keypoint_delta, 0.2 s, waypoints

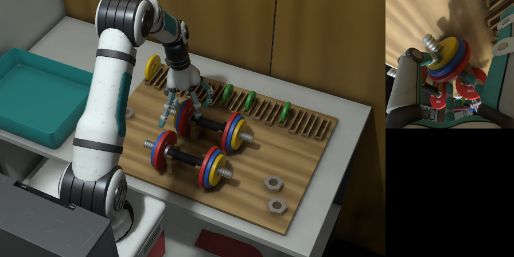R -50 1227 1244, 15 98 -16, 87 -21 -45, 75, tips 0 -44 147, 112 -36 129, 27 37 147, -27 37 147, -109 -35 133. Base. Camera 1354, -2 73 69, 100 3 0

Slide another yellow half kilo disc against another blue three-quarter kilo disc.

R490464513507499499495502506t500501500i499500501m497496500r503495500l496499496 B500500500
